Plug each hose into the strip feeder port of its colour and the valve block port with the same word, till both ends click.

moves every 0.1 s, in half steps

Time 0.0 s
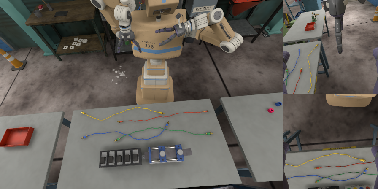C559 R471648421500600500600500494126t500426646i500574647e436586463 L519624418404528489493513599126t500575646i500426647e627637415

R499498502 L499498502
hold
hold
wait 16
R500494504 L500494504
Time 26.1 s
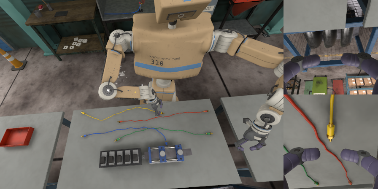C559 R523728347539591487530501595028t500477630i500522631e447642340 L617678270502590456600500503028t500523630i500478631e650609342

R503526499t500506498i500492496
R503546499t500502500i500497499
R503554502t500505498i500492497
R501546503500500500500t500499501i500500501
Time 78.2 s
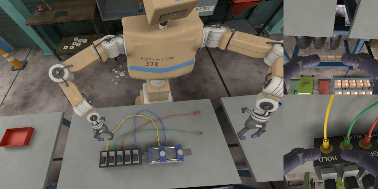C559 R429719294510590458599489500028t500478630i500522631e391625357 L625678284508590457598500518028t500523630i500478631e647609359

R527476569499516522500
R521486552499512518500
R515490534498508511500
R508496518500504504500
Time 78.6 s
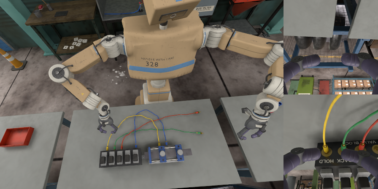C559 R433716303497590456600499492028t500478630i500522631e391624356 L625678284508590457598500518028t500523630i500478631e647609359

hold
R501498503
hold
B500499500
B500493500
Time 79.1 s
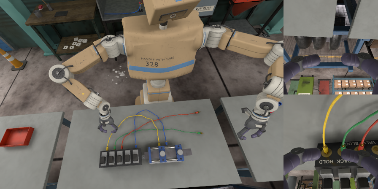C559 R433716303497590456600499492028t500478630i500522631e392624355 L625678284508590457598500518028t500523630i500478631e647609359

B500482500
B500469500
B500456501
B499446501
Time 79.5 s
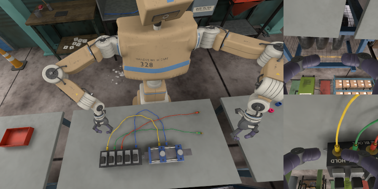C559 R422716303497590456600500492028t500478630i500522631e380624355 L614678283508590457598500518028t500523630i500478631e635609358

B499439501
B500435500
B500432500
B499434500
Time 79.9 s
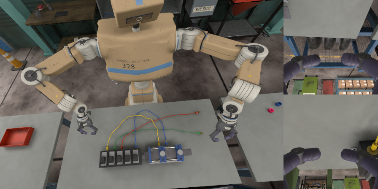C559 R396716301497590456600499492028t500478630i500522631e354624352 L588678282508590457598500518028t500523630i500478631e610609357

B499439500
B500447500
B500457500
B500469501
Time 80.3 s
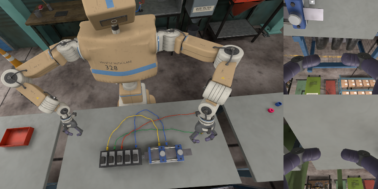C559 R373717299498590456600499492028t500478630i500522631e332624351 L565678280509590457598499518028t500523630i500478631e588609356

B500483501
hold
hold
hold
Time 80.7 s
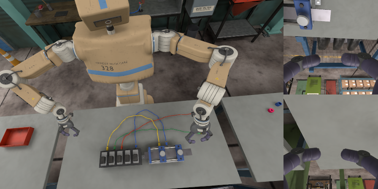C559 R370716299497590456600499492028t500478630i500522631e328624350 L562678280508590457598500518028t500523630i500478631e583609356

hold
hold
R499498502 L504508509500490500500
L512520516500480500500
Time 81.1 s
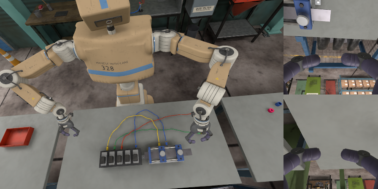C559 R369716299497590456600499492028t500478630i500522631e328624351 L562679281509590457598500521028t500523630i500478631e583610356

L520536525500466500500
L523548532500454500500e492506490
L530564540502442501500e485506482
L533570542501436503500e483512478
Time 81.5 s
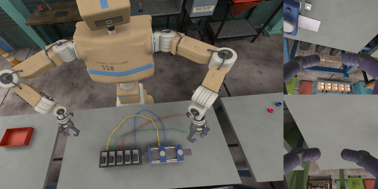C559 R370716299497590456600499492028t500478630i500522631e328624350 L567689287521590462587500549028t500523630i500478631e582611354

L537578547501432503500e480520475
L541582549500430500500e474526473
L543586553500430500500e479536476
L545590554502432501500
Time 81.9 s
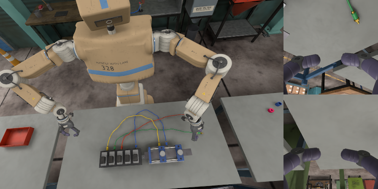C559 R370716299497590456600499492028t500478630i500522631e328624350 L575706297536590477554500584028t500523630i500478631e579617350

L544590551502438501500
L543592549502442501500
L537584536500456500500
L528570523499468502500
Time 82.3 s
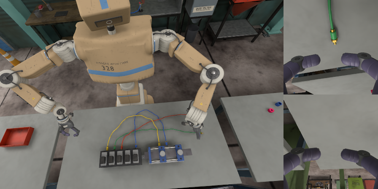C559 R370716299497590456600499492028t500478630i500522631e328624350 L584725306541591493517499599028t500523630i500478631e576629348

L518550513498482499500
L509532505498492499500
L503516502
L502502501
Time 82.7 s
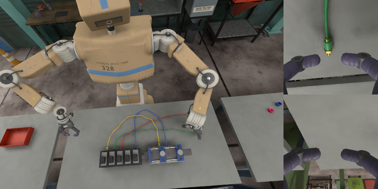C559 R370716299497590456600499492028t500478630i500522631e328624350 L587733308542591497508500600028t500523630i500478631e573634347

hold
hold
L505504499t500496500i500504500
L512514495501500503500t500497498i500507497
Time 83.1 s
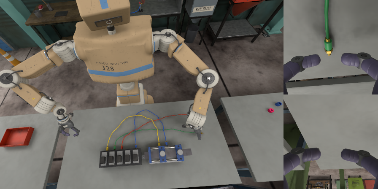C559 R370716299497590456600499492028t500478630i500522631e328624350 L587734307542591496508500600027t500522631i500478631e573635348

L514526496t500497500i500503500
L512532495t500497498i500507497
L505530499t500500501i500499501
L502520501t500498499i500505498
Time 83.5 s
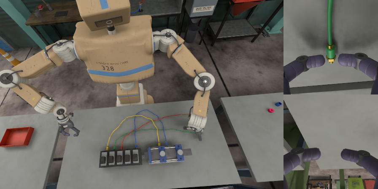C559 R370716299497590456600499492028t500478630i500522631e328624350 L590740306541591497508500600017t500518629i500484629e570639347

L501512503t500497501i500503502
L501508503t500496500
L499504502t500496501i500503502
Lt500496500i500505500
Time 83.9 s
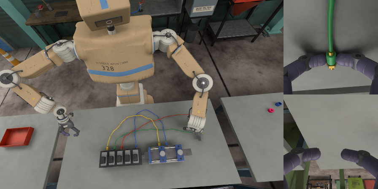C559 R370716299497590456600499492028t500478630i500522631e328624350 L590742306541591497508500600011t500515630i500487631e569641347

Lt500497498i500506497
Lt500491493i500516489
L501496503t500485489i500524481
L498480503t500488492i500520486
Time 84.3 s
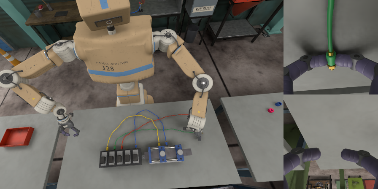C559 R370716299497590456600499492028t500478630i500522631e328624350 L590742306541591497508500600007t500513629i500489629e569641347

L494460503500504500500t500492495i500515491
L477438500501512498500t500495497i500511494
L457426498502520497500
L429424498505534496500t500493496i500512493
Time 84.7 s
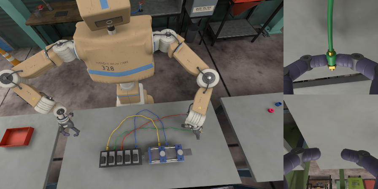C559 R370716299497590456600499492028t500478630i500522631e328624351 L583730305542591493519499598007t500513629i500489630e573634347

L407432497506544494500t500491495i500515491
L387450494506552494500t500490494i500517489e460470465
L376470495507556495500t500488492i500520486e439470453
L376488495508554493500t500486491i500522484e427480450
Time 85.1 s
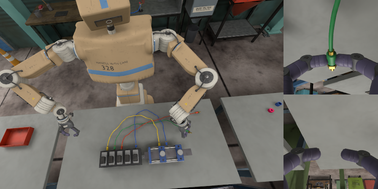C559 R370717299497590456600499492028t500478630i500522631e328624350 L560721304540590482553494584007t500513629i500490629e568627342

L373496495508556493500t500485490i500524482e413486451
L373502495508556493500t500488492i500520486e407494457
L376506495507554495500t500491495i500515491e411500466
L376510495507554495500t500492496i500514492
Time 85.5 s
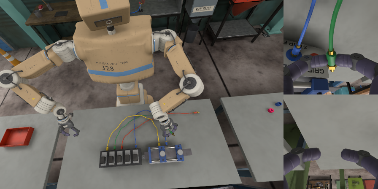C559 R369717299497590456600499492028t500478630i500522631e328624350 L534722301535589471581486557007t500513629i500490629e550625333

L378510494506556494500t500494496i500512493
L378518491505558496500i500511493
L384526485505554496500t500492496i500513492
L408536479505546496500t500490494i500516489
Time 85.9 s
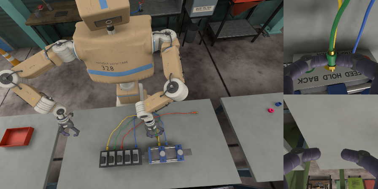C559 R369716299497590456600499492028t500478630i500522631e328624350 L509727298526589463596481521007t500514629i500490630e533629330

L440542472504536498500t500488493i500518488
R503496502 L472538472503522499500t500487491i500521485
L492528479502512501500t500485491i500523483
L503512490t500485490i500524482
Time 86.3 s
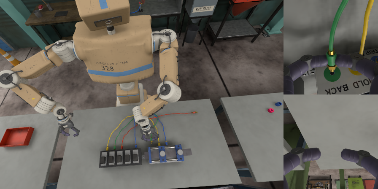C559 R370716299497590456600499492028t500478630i500522631e328624350 L503735293522590462598479507006t500513628i500490629e526634331

Lt500488492i500520486
Lt500492495i500515490
Lt500495497i500510494
hold
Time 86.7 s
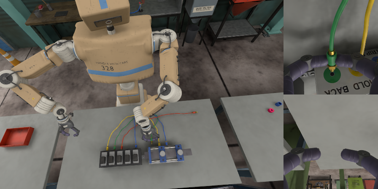C559 R370716299497590456600499492028t500478630i500522631e328624350 L504735293521590462598479507007t500514629i500490630e526634331

Lt500494497
L503498502498500499500
hold
L503498502
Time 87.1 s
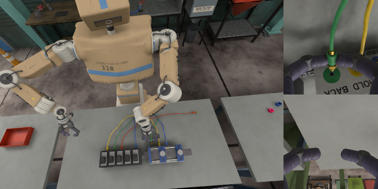C559 R370716299497590456600499492028t500478630i500522631e328624350 L504735293522589461598479507007t500514629i500490630e526634331

hold
hold
L501498494502498501500
L499498486504496500500
L499500486504494500500
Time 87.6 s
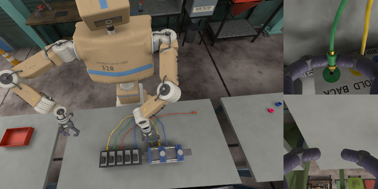C559 R370716299497590456600499492028t500478630i500522631e328624350 L504735290523590463597479508007t500514629i500490630e525635331

L499498490
L500498496
hold
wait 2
L503496499
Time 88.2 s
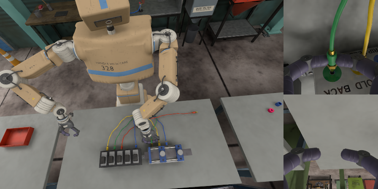C559 R370716299497590456600499492028t500478630i500522631e328624350 L504735289523590464597479509007t500514629i500490630e524635331

L502496497500498500500
L503496495
L501498494
L503496490504500500500
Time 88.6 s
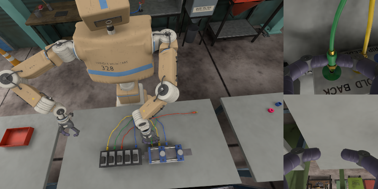C559 R370716299497590456600499492028t500478630i500522631e328624350 L504735288523590464597479510007t500514629i500490630e524635331

L503494490511500502500
L501494491511500502500
L502494489509500501500t500493496i500512493
L502494489t500491495i500514491
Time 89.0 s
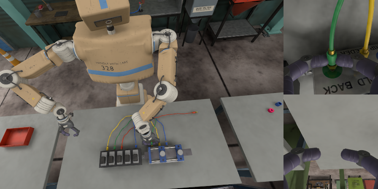C559 R370716299497590456600499492028t500478630i500522631e328624350 L504735286523593471597479508007t500514629i500490629e521635332

L505494487t500489494i500517489
L504496489t500487492i500519486
L504496486t500486491i500521484
L504496481t500485490i500524482
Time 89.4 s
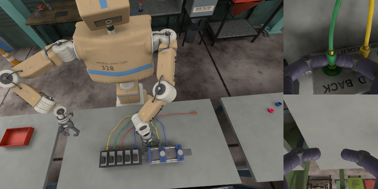C559 R370716299497590456600499492028t500478630i500522631e328624350 L504735285523593472597479508007t500513628i500490629e520636332

L504494481
L504494486t500483490i500525482
hold
hold
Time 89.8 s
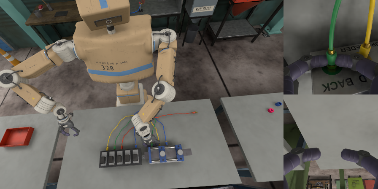C559 R370716299497590456600499492028t500478630i500522631e328624350 L504735284523593472597479508006t500513628i500490629e519636332

hold
L503494495
L502494501
L501496505t500483489i500526480
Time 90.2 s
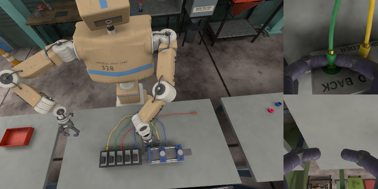C559 R370717299497590456600499492028t500478630i500522631e329624350 L504735284523593471597479508006t500513629i500490630e520636332

L501496505
hold
Lt500485490i500525482
Lt500488493i500520487
Lt500492495i500515491
Lt500493496i500513492
hold
Lt500494497i500510494
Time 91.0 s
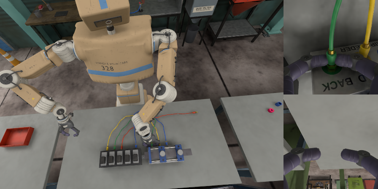C559 R370716299497590456600499492028t500478630i500522631e328624350 L504735284523593471597479508008t500514630i500489630e521635332

Lt500498499i500504498
Lt500501500i500499500
L502496504t500503500i500497500
L502492504t500505500i500495500
L502480508t500506501i500492500
L504466514500496500500t500505500
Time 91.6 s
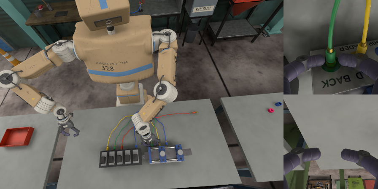C559 R370716299497590456600499492028t500478630i500522631e328624350 L504732285523593471597479508020t500520630i500483631e521634331

L518452529497486501500t500504500i500494500
L537448547495474501500t500502500
L565452563492460502500
L582464573492452502500e561468499
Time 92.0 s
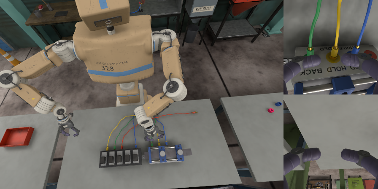C559 R370716299497590456600499492028t500478630i500522631e328624350 L513723295527592472594481529027t500523630i500478631e532628330

L596476577493448500500e553464501
L602486576493446500500e557470506
L604494575493444500500e559480509
L604498575492446502500e564484514
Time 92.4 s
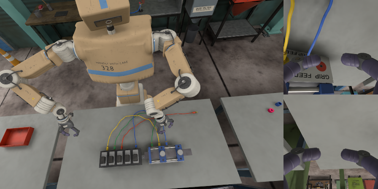C559 R370717299497590456600499492028t500478630i500522631e328624350 L533721310536591478577485562028t500523630i500478631e544622331

L604502575492448502500
L604502572493448500500
L604504572493446500500
L600504570493448500500
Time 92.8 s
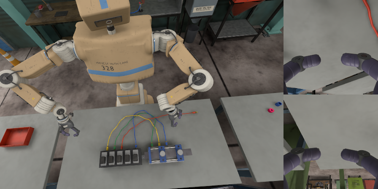C559 R370716299497590456600499492028t500478630i500522631e328624350 L554722325541590487549490586028t500523630i500478631e560622337

L602506571492448502500
L604510572492448502500
L601516568493450500500
L598522566493452500500
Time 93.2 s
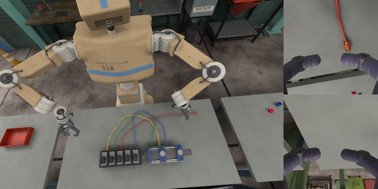C559 R370716299497590456600499492028t500478630i500522631e328624350 L574725339543590497516496599028t500523630i500478631e578623349

L583530553493458500500
L565536540493466500500e541530556
L539534520496478500500e524532537
L522528510497488501500e511532525
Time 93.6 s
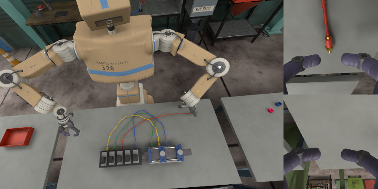C559 R370716299497590456600499492028t500478630i500522631e328624350 L586732346543590503494500600028t500523630i500478631e587628361

L506516501e503520511
hold
hold
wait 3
L496498502
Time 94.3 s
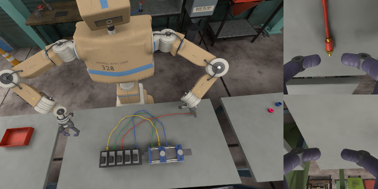C559 R370716299497590456600499492028t500478630i500522631e328624350 L586734346542591503493500600028t500523630i500478631e588631363

hold
hold
hold
L505504499500498500500t500497499i500502499
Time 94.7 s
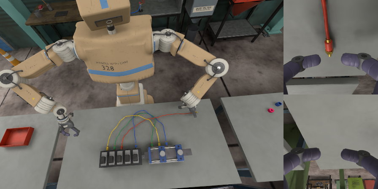C559 R370716299497590456600499492028t500478630i500522631e328624350 L586734346542591503493500600027t500523630i500478631e588631362

L511512497t500494498i500507497
L513524498t500497499i500503499
L510532499500498500500t500496499i500506498e494530503
L504528500t500503501i500498501
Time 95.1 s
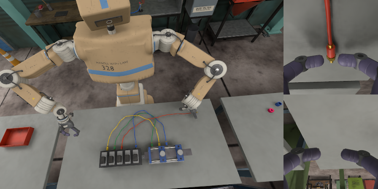C559 R370716299497590456600499492028t500478630i500522631e328624350 L588739345542590504492499600017t500517628i500484628e587634363

L502520501t500499500i500504500
L500510500498500499500t500497501i500502502
L499508502i500503502
Lt500496501i500504501
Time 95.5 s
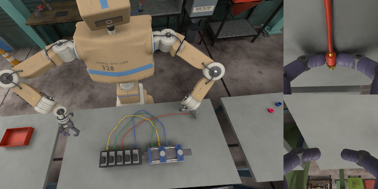C559 R370716299497590456600499492028t500478630i500522631e328624350 L588742345543590504491500600013t500515630i500486630e586637363

Lt500496500i500505500
L501498503t500500501i500502500
Lt500495496i500510494
L501496503t500488492i500520486
